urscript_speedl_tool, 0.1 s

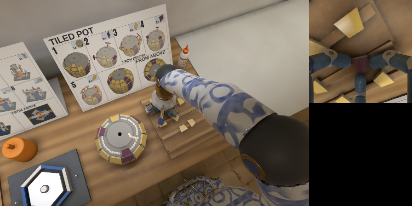R 66 696 280, 1 100 1, -79 0 61, 29, tips 0 -24 133, 19 11 133, -19 10 133. Base. Camera 713, 5 91 40, 100 -5 0

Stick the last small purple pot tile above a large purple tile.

speedl(in_tool([0.000, 0.000, 0.000, 0.00, 0.00, 0.00]), a=5)
rq_move(231)
set_thumb([0.000, 0.009, -0.003])
set_index([-0.019, 0.000, -0.006])
set_middle([0.018, -0.007, -0.005])
set_base([0.000, 0.000, 0.00])
